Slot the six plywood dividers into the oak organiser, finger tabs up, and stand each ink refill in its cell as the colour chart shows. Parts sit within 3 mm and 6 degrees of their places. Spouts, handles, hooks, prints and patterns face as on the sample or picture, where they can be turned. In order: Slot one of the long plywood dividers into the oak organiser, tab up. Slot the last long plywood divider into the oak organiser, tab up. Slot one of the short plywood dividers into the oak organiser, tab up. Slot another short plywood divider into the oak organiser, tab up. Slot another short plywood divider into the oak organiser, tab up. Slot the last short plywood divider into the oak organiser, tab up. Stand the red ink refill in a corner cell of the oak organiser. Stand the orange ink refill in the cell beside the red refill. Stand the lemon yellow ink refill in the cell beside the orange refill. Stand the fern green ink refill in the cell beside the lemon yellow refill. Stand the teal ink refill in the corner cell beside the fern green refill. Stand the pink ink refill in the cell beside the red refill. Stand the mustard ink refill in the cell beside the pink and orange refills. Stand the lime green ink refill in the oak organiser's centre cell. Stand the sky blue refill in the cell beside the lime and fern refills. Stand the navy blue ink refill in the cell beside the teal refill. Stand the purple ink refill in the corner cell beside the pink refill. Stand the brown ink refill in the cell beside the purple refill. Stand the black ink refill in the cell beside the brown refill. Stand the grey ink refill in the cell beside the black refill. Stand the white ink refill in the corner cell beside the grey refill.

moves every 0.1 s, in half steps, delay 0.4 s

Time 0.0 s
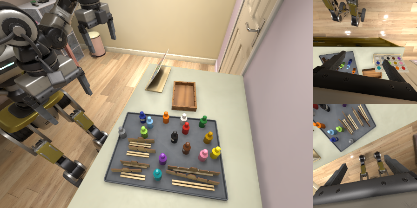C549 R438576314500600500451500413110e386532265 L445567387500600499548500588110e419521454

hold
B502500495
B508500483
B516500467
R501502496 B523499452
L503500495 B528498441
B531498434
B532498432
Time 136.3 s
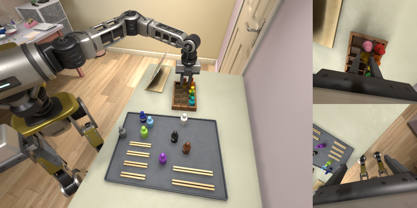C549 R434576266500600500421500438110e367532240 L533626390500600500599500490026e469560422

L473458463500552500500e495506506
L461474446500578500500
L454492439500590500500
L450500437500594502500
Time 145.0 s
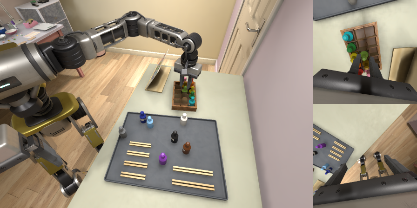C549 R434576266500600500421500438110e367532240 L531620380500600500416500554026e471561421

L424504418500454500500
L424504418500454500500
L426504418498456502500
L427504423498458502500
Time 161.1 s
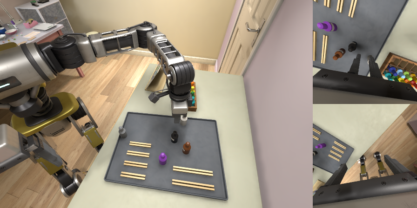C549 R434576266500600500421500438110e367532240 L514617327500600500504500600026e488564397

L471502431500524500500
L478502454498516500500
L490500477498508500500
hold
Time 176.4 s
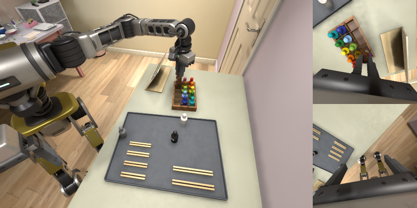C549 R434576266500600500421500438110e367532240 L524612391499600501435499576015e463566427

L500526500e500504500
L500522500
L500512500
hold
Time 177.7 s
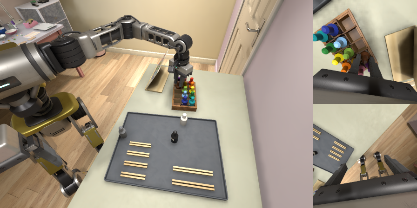C549 R434576266500600500421500438110e367532240 L524626391499600500435499576026e463567428

L495456465
L490462435
L487478408500502500500
L486494396
L485504390500502500500
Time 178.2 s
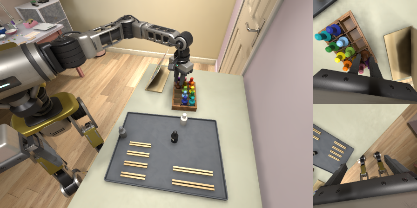C549 R434576266500600500421500438110e367532240 L524622391499600500435499576026e463566428

L485506390500502500500
L485504390
L485502390498502500500
L485502388
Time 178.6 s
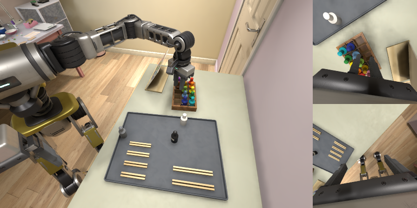C549 R434576266500600500421500438110e367532240 L522616372500600500435499576026e470565422

L485504390498502500500
L484504394e538490421
L486502400500502500500e532488421
L489502423e522490438
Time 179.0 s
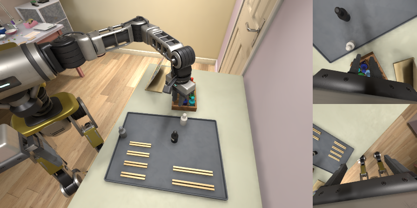C549 R434576266500600500421500438110e367532240 L518617348500600501436499577026e481563409

L493502447498502498500
L497500474
hold
hold
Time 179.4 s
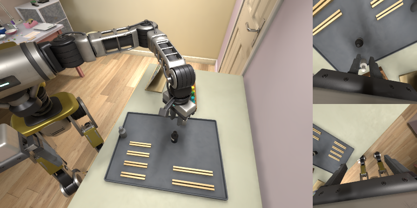C549 R434576266500600500421500438110e367532240 L515618325499600501437499578026e490561392

hold
hold
hold
L500500502
hold
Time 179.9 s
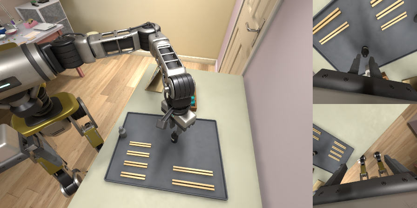C549 R434576266500600500421500438110e367532240 L514618318500600500438500578026e491561387

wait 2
L502512502
L502524502
L500530502
L500530500
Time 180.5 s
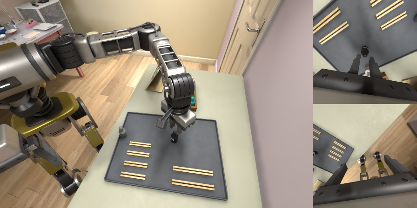C549 R434576266500600500421500438110e367532240 L514618318500600500438500578026e491561387

L500526500
L500524500
L500514500
hold
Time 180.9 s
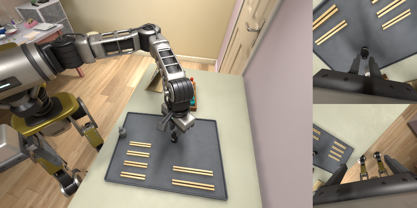C549 R434576266500600500421500438110e367532240 L514623318500600500438500578026e491562387

hold
L500500500500500500474
hold
hold
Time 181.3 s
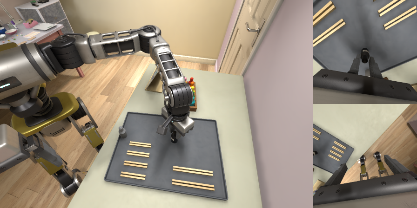C549 R434576266500600500421500438110e367532240 L514627318500600500438500578026e491563387

hold
L500496500
L500476500
L500450500
L500424500
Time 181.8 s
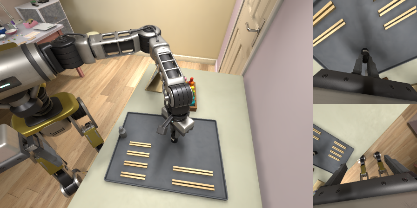C549 R434576266500600500421500438110e367532240 L514627318500600500438500578014e491563387

L500410504
L503414528502506502500
L508432559502514502500
L515462590500520500500
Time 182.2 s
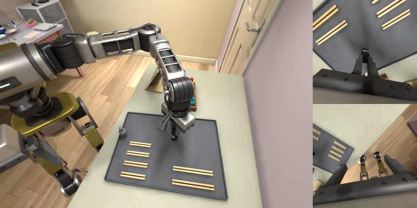C549 R434576266500600500421500438110e367532240 L514620318500600500438500578014e491562387

L517488610500526500500
L517498618500528500500
L516500620500526500500
L518500620502526500500
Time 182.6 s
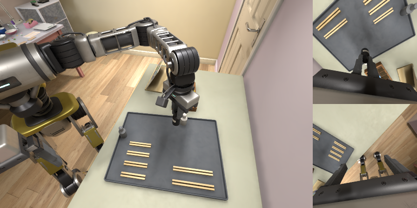C549 R434576266500600500421500438110e367532240 L515603327500600500444500583014e490559392

L519500618502528500500
L517500618500528500500e451520551
L515502612500526500500e456522544
L512512584502520500500e467518529
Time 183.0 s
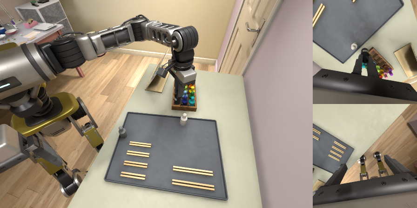C549 R434576266500600500421500438110e367532240 L519602353500600499461501592014e481562410

L507520551502512500500e478510518
L504514524
L501504508500502500500
hold
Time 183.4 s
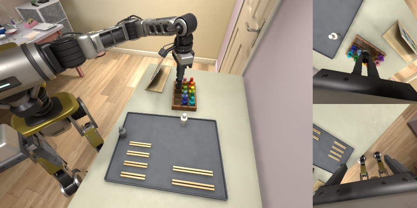C549 R434576266500600500421500438110e367532240 L523603378500600499480501598014e470567422

L500500498
L500504498
L500520500
L502538500
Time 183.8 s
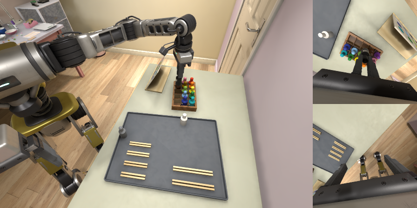C549 R434576266500600500421500438110e367532240 L523605383500600500484500599014e467568424

L502546500
L500546500
L500542500
L500540500
L500536500500502500500
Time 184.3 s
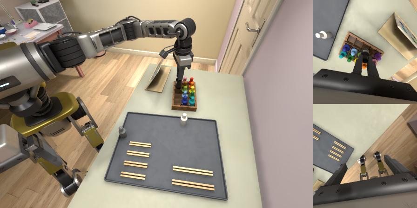C549 R434576266500600500421500438110e367532240 L524610382500600500484500599014e466568425

L500532500
L500528502
L500522500
L500512500
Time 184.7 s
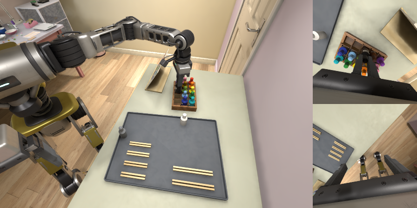C549 R434576266500600500421500438110e367532240 L524619382500600500484500599014e466568425

hold
hold
L500500500500500500512
hold
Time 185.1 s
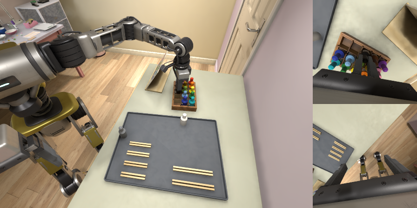C549 R434576266500600500421500438110e367532240 L524626383500600500485500599014e466567425

hold
hold
L500496500
L500478500e498506502
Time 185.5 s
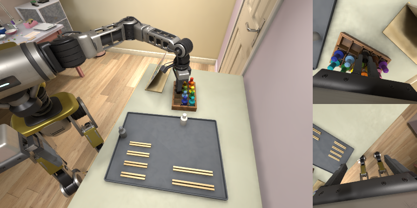C549 R434576266500600500421500438110e367532240 L524626383500600500485500599027e466567425

L494460495e498506502
L474454475502508500500e498502502
L450460453502516502500
L432478437502522504500
L420496430503524506500e507502495
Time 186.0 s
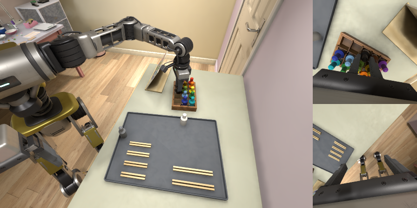C549 R434577266500600500421500438110e367532240 L524624383500600500485500599026e465568425

L417504426503526506500
L417504424501526506500
L415504423501526508500
L417502424501526508500
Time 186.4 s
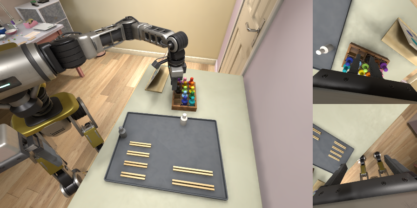C549 R434576266500600500421500438110e367532240 L514616374499600501495499600026e465568426

L417502424499528506500
L417502424499528506500
L417504424499526508500
L417504424499526508500
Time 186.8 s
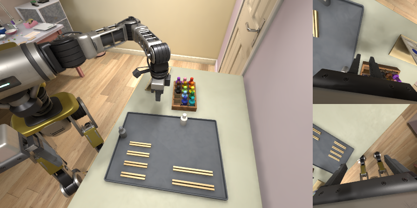C549 R434576266500600500421500438110e367532240 L496617357495600504515497599026e470566422

L419502426499524508500
L424502430499522508500e543480410
L441502448499518506500e531482427
L461500464500512504500e519486450
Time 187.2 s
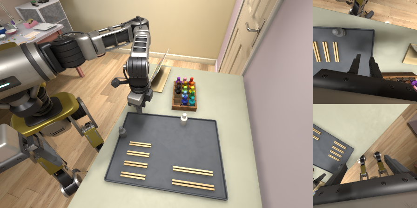C549 R434576266500600500421500438110e367532240 L477617341491599506535497594026e481563410

L482500482498506502500
L497500494
hold
hold
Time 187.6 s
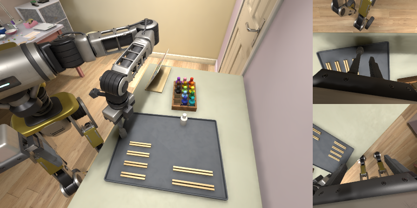C549 R434576266500600500421500438110e367532240 L461618327488599508550499586026e490559391

L502512500
L502524500
L502530502
L502528500
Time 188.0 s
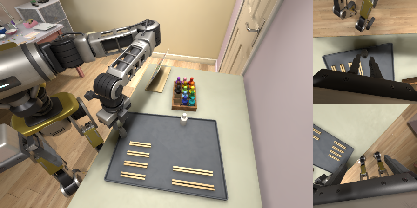C549 R434576266500600500421500438110e367532240 L459618324488599508553500585026e491559388

L500526500
L500524500
L500514500
hold
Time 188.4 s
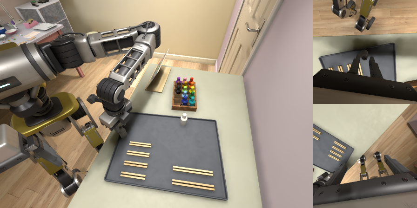C549 R434576266500600500421500438110e367532240 L459623325487599508552500585026e491560388

hold
L500500500500500500474
hold
hold
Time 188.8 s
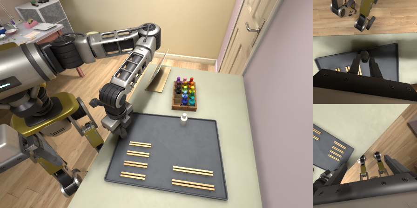C549 R434576266500600500421500438110e367532240 L459627324487599508552500585026e491561387

hold
L500488500
L500468500
L500444500
L500424500
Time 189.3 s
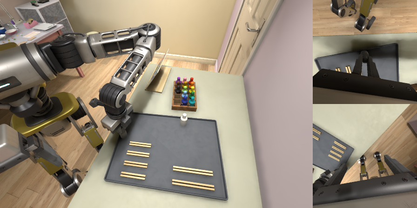C549 R434576266500600500421500438110e367532240 L459627324487599508552500585015e491561387

L507414507500496500500
L521416516502488500500
L543438534502476498500
L567470553500462496500
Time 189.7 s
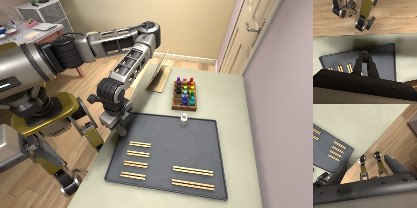C549 R434576266500600500421500438110e367532240 L459620325487599507552500585015e491560388

L582494564498454498500
L588500569500452498500
L588502569502452496500
L586502569500450498500
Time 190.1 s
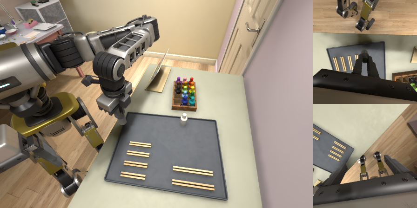C549 R434576266500600500421500438110e367532240 L464603328487599507544500590015e489557394

L588500569500450498500e462522544
L588500569500450498500e469524531
L588500567500452500500
L588500567500452500500
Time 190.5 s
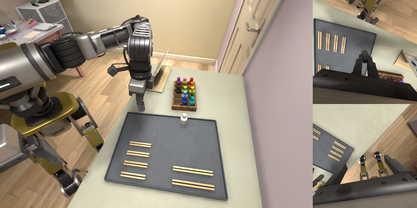C549 R434576266500600500421500438110e367532240 L483602343487599501510500600015e479563412

L586502567500452500500
L584502564500452500500
L569506553500460502500
L547516535502474500500
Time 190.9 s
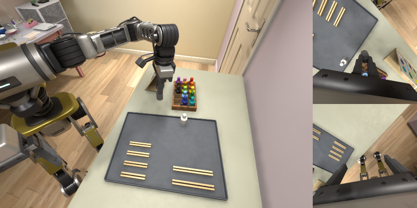C549 R434576266500600500421500438110e367532240 L502602358487599496472501596015e472567419

L527518517502488498500
L512512505
L504504500500498500500
hold
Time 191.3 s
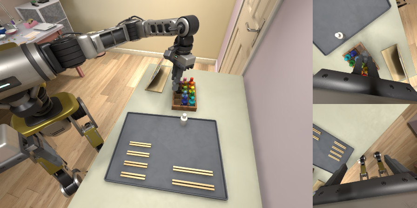C549 R434576266500600500421500438110e367532240 L519603372488599491442500581015e471567421

hold
hold
hold
L498498498
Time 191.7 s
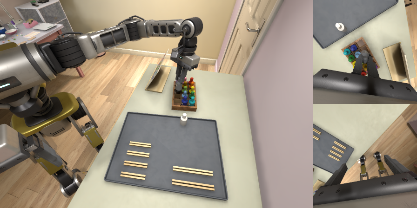C549 R434576266500600500421500438110e367532240 L522605374489599491437500577015e471567420

hold
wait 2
L498520500
L496540498
L496548500
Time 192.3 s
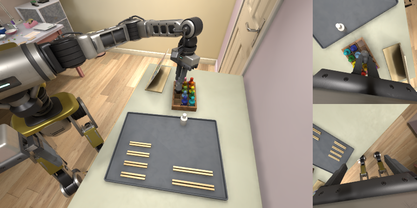C549 R434576266500600500421500438110e367532240 L522605374489599491437500577015e471567420

L498544500e496506504
L500542500e498506502
L502540498e496508502
L500536500e498502502
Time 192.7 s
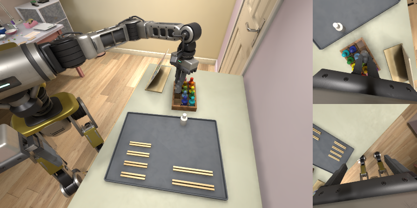C549 R434576266500600500421500438110e367532240 L522611373488599491437500577015e471567421

L500532500
L500526500
L500520500
L500512500
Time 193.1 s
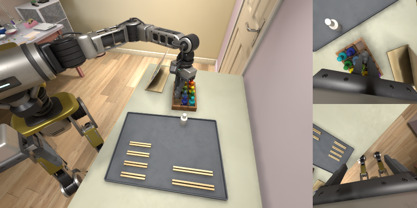C549 R434576266500600500421500438110e367532240 L522620373489599491437500577014e470568421

hold
hold
L500500500500500500511
hold
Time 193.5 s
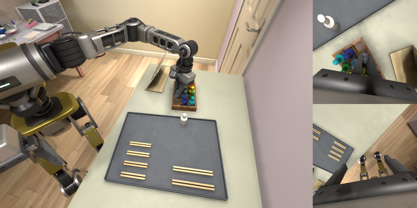C549 R434576266500600500421500438110e367532240 L522625373489599491437500577015e470568422

hold
hold
L500496500
L500478500
L500460496500496500500
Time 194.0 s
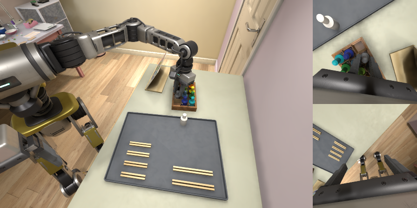C549 R434576266500600500421500438110e367532240 L522626373489599491437500577026e470568422

L503458474504476498500
L505466450510456499500
L508482435512442499500
L509498429510436497500
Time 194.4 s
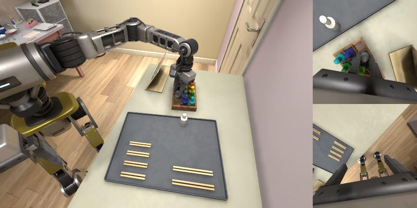C549 R434576266500600500421500438110e367532240 L522622373489599491436500577025e470567422

L507504426508434497500
L507504426509432495500
L509506427509432495500
L509506431507436495500
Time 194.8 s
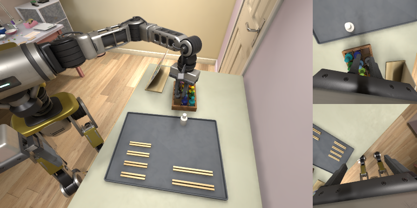C549 R434576266500600500421500438110e367532240 L523616362492600494414496551025e475565417

L507504446505448494500
L504502462502464496500
L502500480502480498500
hold
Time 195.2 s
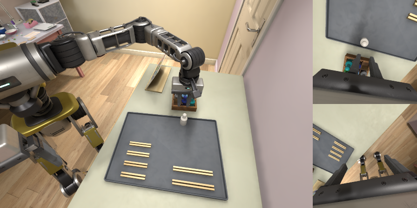C549 R434576266500600500421500438110e367532240 L525618346497600498400498503025e482562407

L500500500
hold
hold
hold
